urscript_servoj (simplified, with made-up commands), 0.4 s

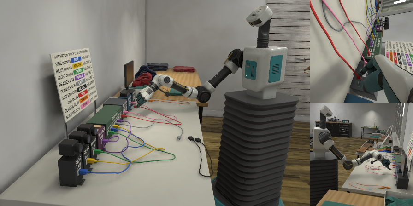R joints 39 14 83 26 -66 -71, 682 -323 862, 54 -39 -75, 58 82 -1, 0, tips 14 36 124, 16 57 126, 7 44 64, -10 41 57, -21 41 52. Torso joints 283. Base. Camera 1192 1078 1325, -39 -88 -28, -92 40 2
servoj([0.6796, 0.2421, 1.4483, 0.4518, -1.1443, -1.2400])
rq_move(255)
set_thumb([0.014, 0.036, 0.124])
set_index([0.016, 0.057, 0.126])
set_middle([0.007, 0.044, 0.064])
set_ring([-0.010, 0.041, 0.057])
set_little([-0.021, 0.041, 0.052])
set_torso([0.283])
set_base([0.000, 0.000, 0.0000])

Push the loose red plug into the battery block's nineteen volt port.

servoj([0.7895, 0.2649, 1.2375, 0.5864, -1.0864, -1.4165])
set_thumb([0.020, 0.065, 0.111])
set_index([0.022, 0.028, 0.111])
set_middle([0.006, 0.045, 0.063])
set_ring([-0.010, 0.044, 0.056])
set_little([-0.021, 0.041, 0.051])
set_base([0.000, 0.000, 0.0001])
